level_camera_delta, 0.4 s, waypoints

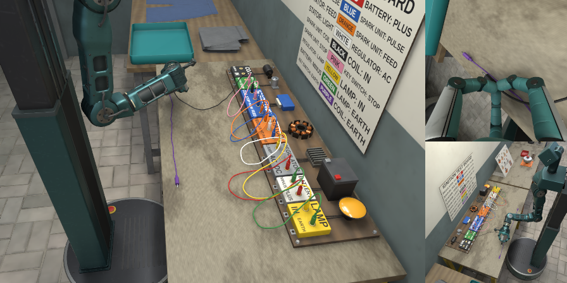R -140 710 1165, -8 84 54, 15 55 -82, 2, tips 0 -6 133, 8 5 137, -10 6 136. Base. Camera 755, 2 65 76, 100 -3 0

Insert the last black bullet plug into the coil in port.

R553420528469470468498t500505497i486492489m513493490
